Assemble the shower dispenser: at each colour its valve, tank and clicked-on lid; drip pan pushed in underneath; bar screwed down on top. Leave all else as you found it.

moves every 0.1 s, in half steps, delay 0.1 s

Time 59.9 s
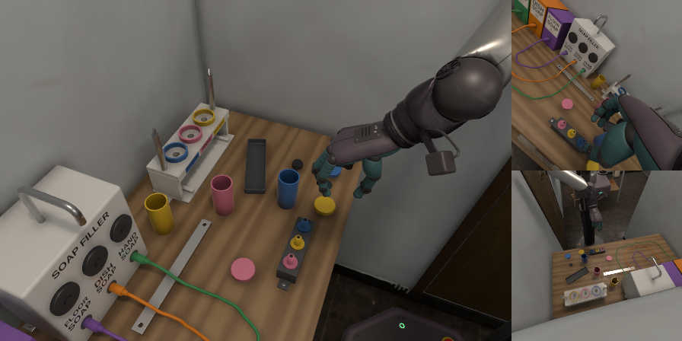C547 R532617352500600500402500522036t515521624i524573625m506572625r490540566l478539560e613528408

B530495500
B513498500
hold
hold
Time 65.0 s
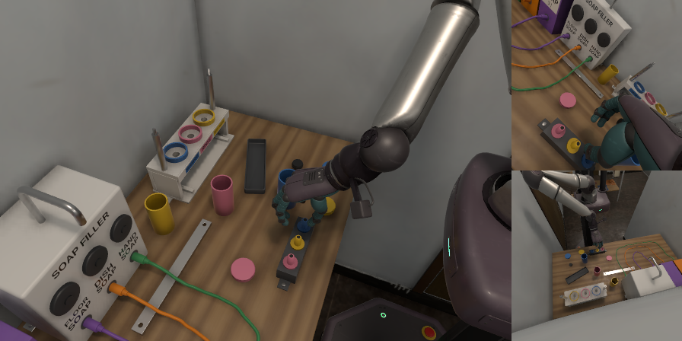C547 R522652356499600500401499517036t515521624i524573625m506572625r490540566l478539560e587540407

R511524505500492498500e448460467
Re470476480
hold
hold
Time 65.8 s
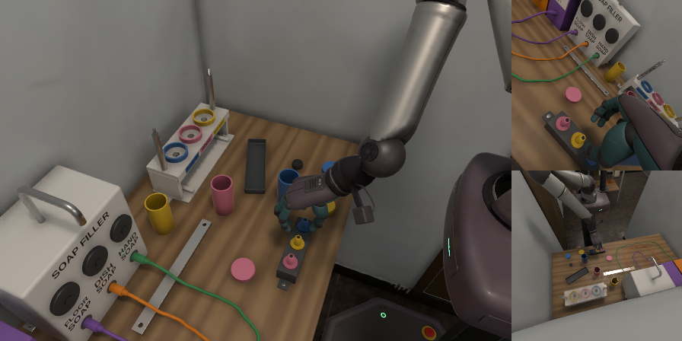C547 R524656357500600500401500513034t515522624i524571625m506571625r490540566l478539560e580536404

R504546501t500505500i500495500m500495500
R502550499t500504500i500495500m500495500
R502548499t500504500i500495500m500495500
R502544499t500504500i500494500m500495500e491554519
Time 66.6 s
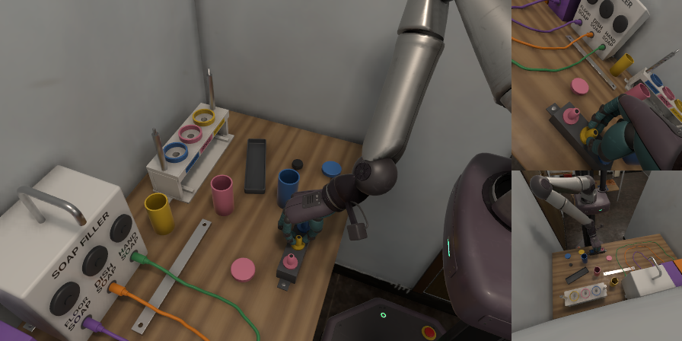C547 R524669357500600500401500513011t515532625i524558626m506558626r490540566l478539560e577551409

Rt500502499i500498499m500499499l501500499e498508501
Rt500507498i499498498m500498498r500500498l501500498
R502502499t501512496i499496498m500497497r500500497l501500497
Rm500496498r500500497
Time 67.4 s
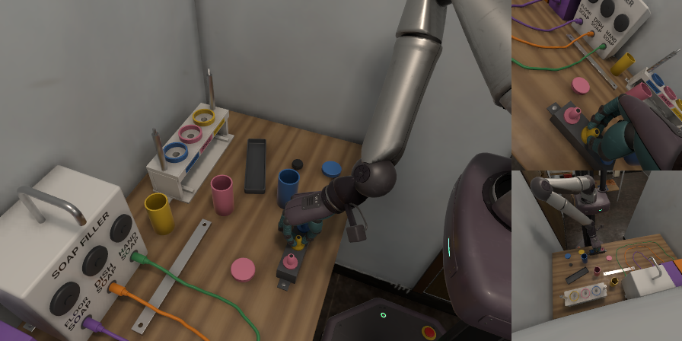C547 R524669357500600500401500513008t515534624i524556625m506557625r490540561l480539555e577552409

R502498499
R502480499r500501497l500501498
R502460500
R497440503
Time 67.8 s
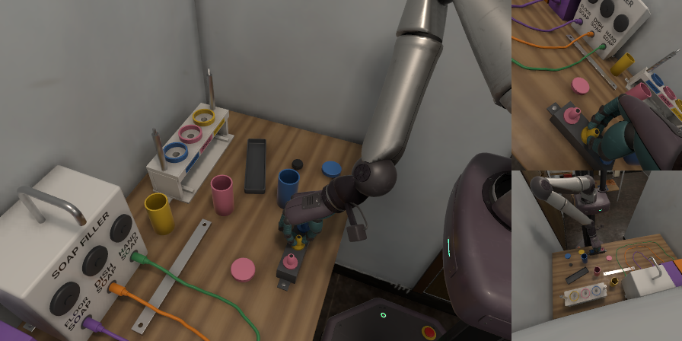C547 R524667357500600500401500513008t515534624i524557626m506557625r491541558l479540553e577549408

R493430511r499501499l500501499e520410468
R473434537500500498500e521406462
R454442565502500499500
R432454595r500501499l500501499
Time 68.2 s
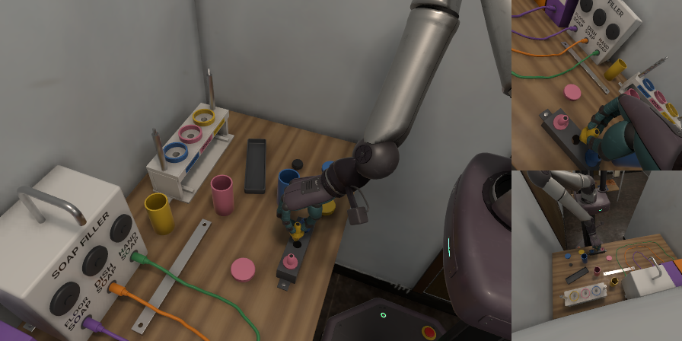C547 R521657362501600500401501513008t515534624i524557626m506557625r490541557l478541552e580535403

R423460609504500499500
R417464618
R414464619504500499500
R412466621504500499500
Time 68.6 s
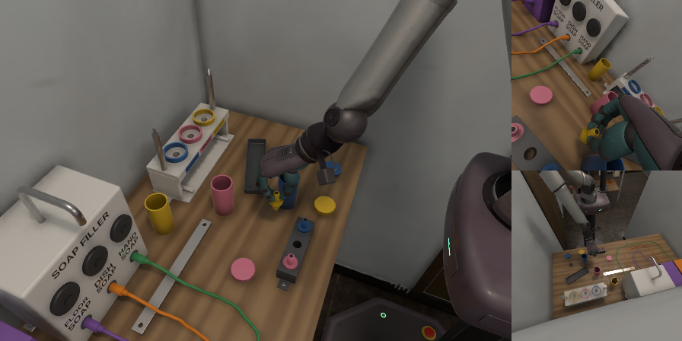C547 R508652380502600502401501513008t515534624i524557626m506557625r490542556l478542551e579525397

R412466621504500499500
R414466621504500499500
R414466621504500499500
R414464621504500499500
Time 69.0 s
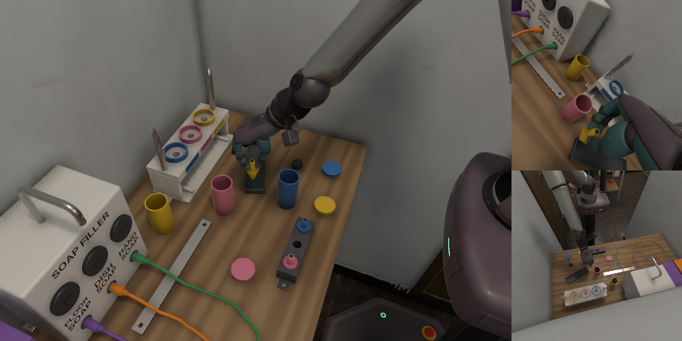C547 R495647400503600504401502513008t515534624i524557626m506557625r490542556l478542551e572522392

R412464621506500499500
R414466621
R414466621506500499500e430534481
R414466621
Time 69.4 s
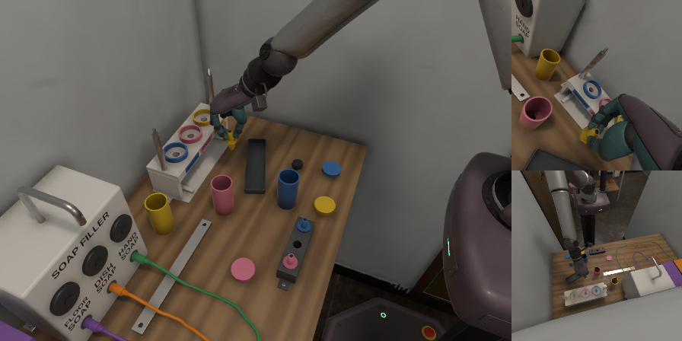C547 R481642420504600506401503513008t515534624i524557626m506557625r490542556l478542551e562525389

R414468619506500499500
R415478616
R421492609504500499500
R438512586504500499500
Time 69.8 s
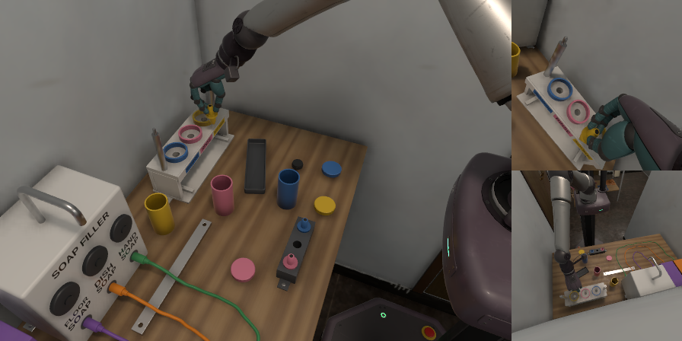C547 R470638437504600508401503513008t515534624i524557626m506557625r490542556l478542551e554532388

R459526558
R479526530
hold
hold
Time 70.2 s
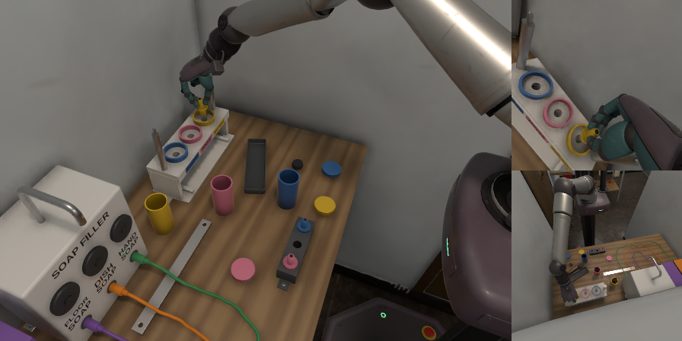C547 R463642447505599509401504513008t515534624i524557626m506557625r490542556l478542551e547546391

hold
hold
R502504500
R501512502
R501524502
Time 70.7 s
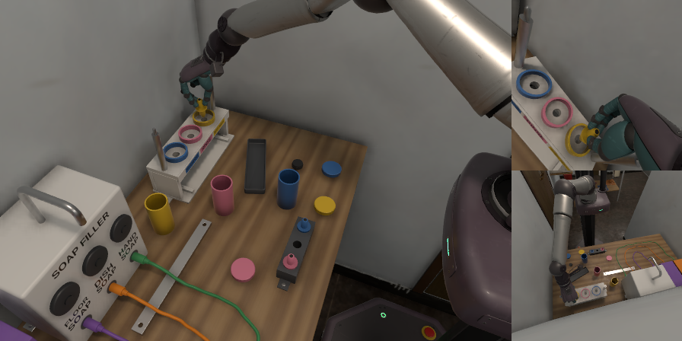C547 R463643447505599510401504513008t515534624i524557626m506557625r490542556l478542551e547547391

R501534502
R504540501
R503540503
R506536501
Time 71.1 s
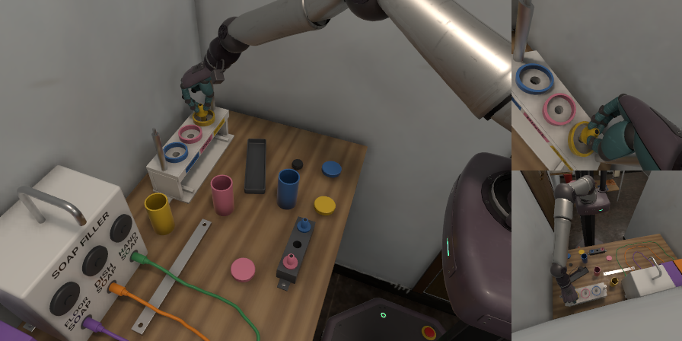C547 R463649448505599510401504513008t515534624i524557626m506557625r490542556l478542551e546551393

R504526501
R504518501
R502510500502500500500
hold
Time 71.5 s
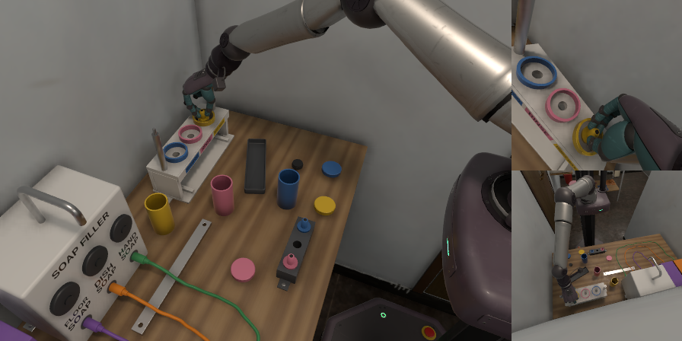C547 R463653448505599510401504513008t515534624i524557626m506557625r490542556l478542551e546554393

R502500499
Rt502511497r500501500
hold
hold
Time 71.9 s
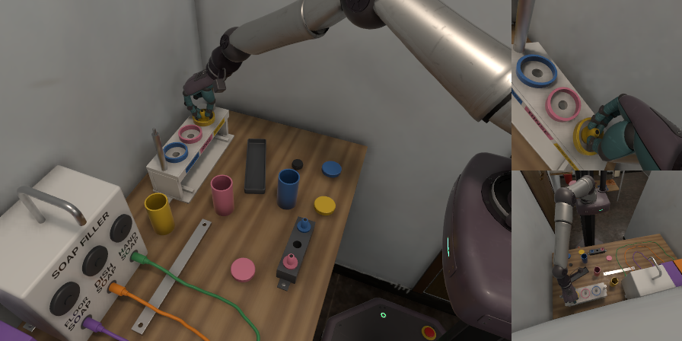C547 R463653448505599510401503513008t515534624i524556626m506557625r490543556l478542551e546554393

R502498499t501506498i499497499m500498499
R500496498t499500500i500499500m500500501r500499500
R500494498t500498500i500502500m500502500
R502488499t500496500i500504500m500504500
R502472499t500490499i500513499m500512499r500499502l500499501
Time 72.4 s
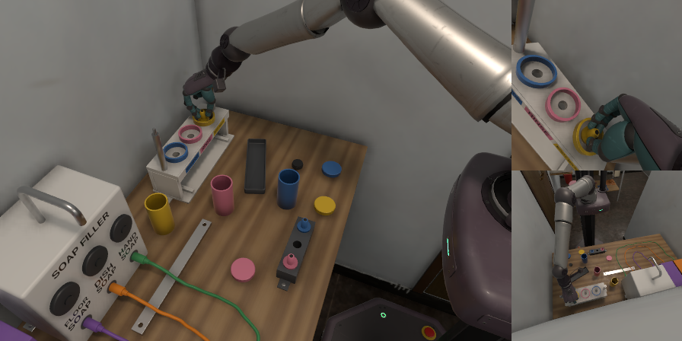C547 R463652448505599510401503513013t515531624i524559626m506559625r490542556l478542551e546554393

R505458495t500488500i500516500m500515500r500497503l501497503
R513454480t500492500i500511500m500510500r500499506l500499504
R524458458498502501500i500504500l500499503
R542476428r500500503
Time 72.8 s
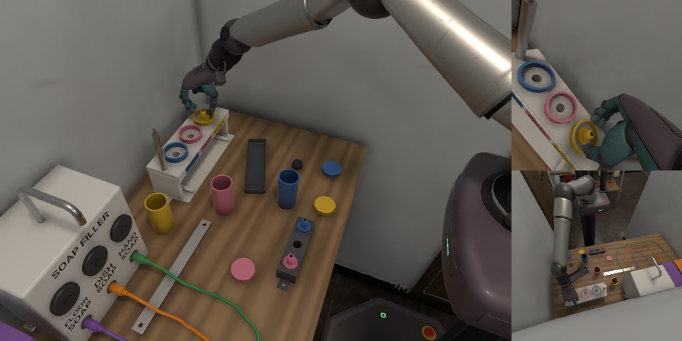C547 R465646446505599510401503513037t515521624i524573625m506573625r490540562l478540555e548547392

R558492401496504501500r500500502l500500503
R571506381r500500502
R577512372496504501500t500501500r500500502l500500503
R579514367r500500502
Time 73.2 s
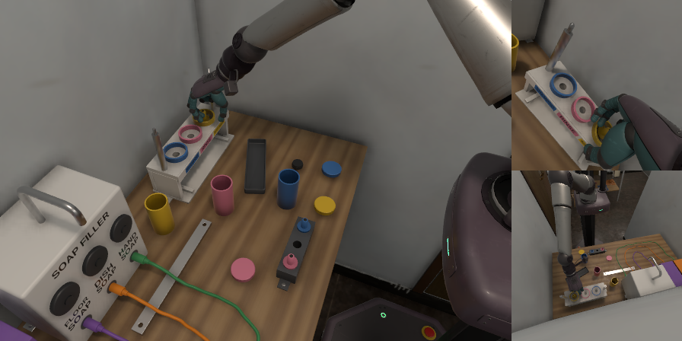C547 R472646432504600509401502515038t515520624i524573625m506573625r490540564l478540558e553536390

R579516367496502501500l501499502
R579516365496502501500
R579516367496504501500
R579516367496504501500
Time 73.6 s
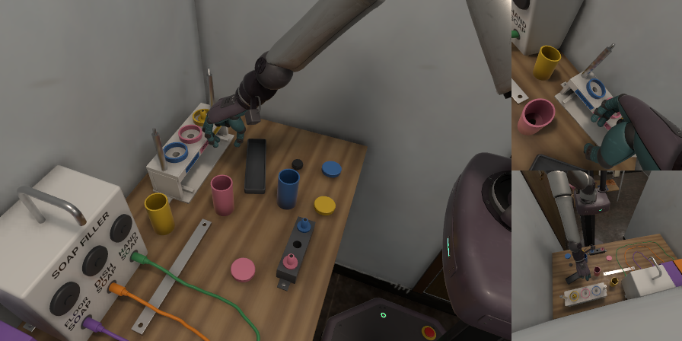C547 R485649408503600507401502517037t515521624i524573625m506573625r490540566l479539560e563526390

R579516367
R579518367496502501500e535498518
R578516369496502501500
R578516369495502503500
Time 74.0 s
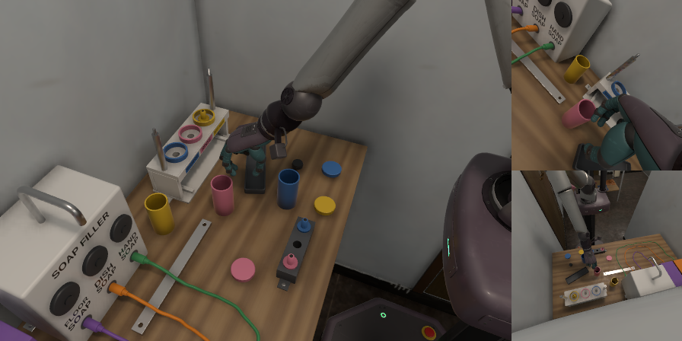C547 R495651389502600505402501518037t515521624i524573625m506573625r490540566l479539560e567524391

R578516369496502501500
R578516369496504501500
R578516369496504501500
R578518370e466548514
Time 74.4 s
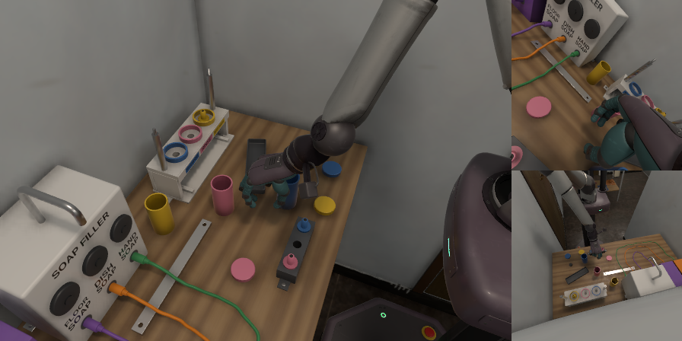C547 R508655366501600503402501520037t515521624i524573625m506573625r490540566l479539560e568527394

R574522378498502501500
R561528399498502501500
R544532426498502501500
R527526457
